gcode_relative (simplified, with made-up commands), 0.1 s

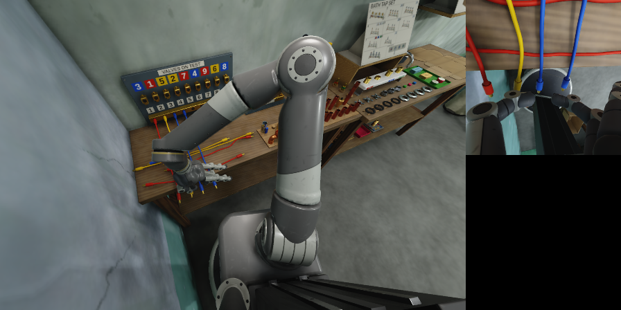R 314 252 24, 1 -19 -98, 26 -95 18, 27, tips 0 -27 158, 30 125 157, 0 24 160, -30 124 157. Base. Camera 11 149 691, 56 -6 -83, -11 -99 0

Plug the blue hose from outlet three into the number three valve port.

G91 G1 X2.7 Y1.6 Z-9.5 A0.3 B-1.0 C-0.6 S27.1
